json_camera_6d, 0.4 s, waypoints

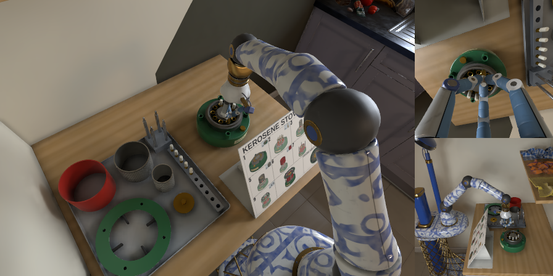R 79 -86 782, -6 55 84, -99 -14 3, 6, tips 0 -11 145, 9 5 145, -10 5 145. Base. Camera 1636, 5 -54 -84
{"arm": {"position": [0.079, -0.086, 0.782], "rotation": [-0.135, 0.826, -0.548, -0.989, -0.145, 0.027], "gripper": 0.006, "thumb": [0.000, -0.011, 0.145], "index": [0.009, 0.005, 0.145], "middle": [-0.010, 0.005, 0.145]}, "base": [0.000, 0.000, 0.000]}

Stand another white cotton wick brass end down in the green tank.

{"arm": {"position": [0.103, -0.106, 0.829], "rotation": [-0.047, 0.840, -0.541, -0.997, -0.073, -0.025], "gripper": 0.000, "thumb": [0.000, -0.002, 0.141], "index": [-0.001, -0.001, 0.139], "middle": [0.001, 0.000, 0.139]}, "base": [0.000, 0.000, 0.000]}
